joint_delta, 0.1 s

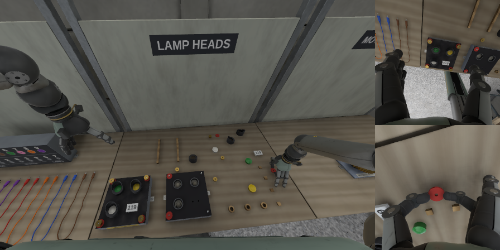R joints 76 60 -124 66 -44 10 -73, 467 -555 20, -1 0 -100, -100 6 1, 23, tips 0 -23 129, 23 90 139, 0 18 130, -23 89 139. L joints 149 63 -142 121 -81 22 -122, 425 379 391, -1 0 -100, 17 -98 0, 126, tips 0 76 145, 23 -74 147, 0 -74 147, -23 -74 147. Torso joints 925. Base. Camera 135 -2 802, 69 -1 -73, -1 -100 0

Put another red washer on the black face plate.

R527533508584475454522485t500503499i500497502m500496498r500497502 L500501500500500500500500 B500500500
